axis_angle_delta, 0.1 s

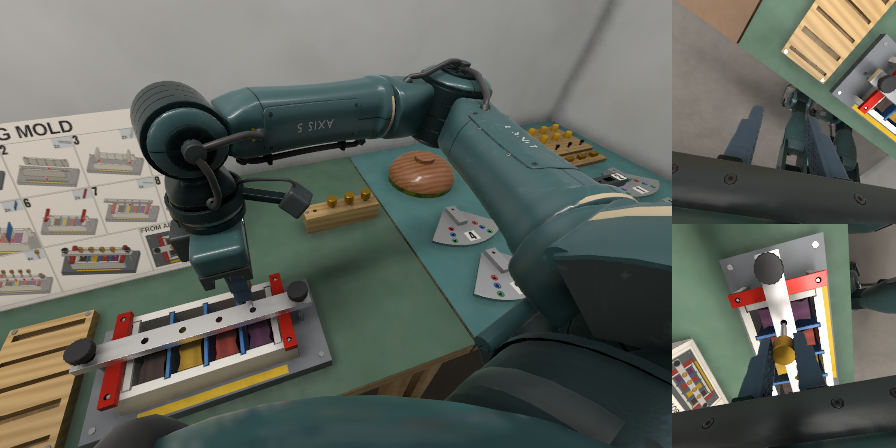R 347 -57 155, 0 0 -100, -97 24 0, 21. L 328 310 242, 0 0 -100, 16 -99 0, 42. Base. Camera 99 -44 470, 61 -39 -69, -53 -85 0

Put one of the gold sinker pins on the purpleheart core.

right position: 0.2 0.0 -0.5; rotation: -0.18 0.80 0.58 0.9; gripper: 0.0
left position: 0.0 0.0 0.0
base: 0.0 0.0 0.0
